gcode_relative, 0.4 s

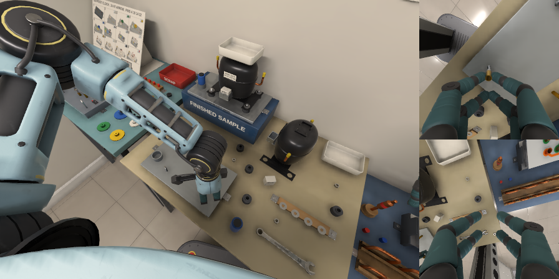R 315 -389 1035, 0 1 -100, -62 -79 -1, 24, tips 19 -20 131, 19 20 131, -19 20 131, -19 -20 131. L 301 61 868, 0 0 -100, 92 38 0, 6, tips 19 10 131, 19 -12 131, -19 -6 130, -19 6 130. Base. Camera 124 15 1379, 58 13 -80, 22 -97 0

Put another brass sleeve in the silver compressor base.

T1 G91 G1 X0.0 Y0.0 Z0.0 A0.0 B0.0 C0.0 S23.8
T2 G91 G1 X-0.3 Y-0.1 Z-4.2 A0.0 B0.0 C0.0 S0.0
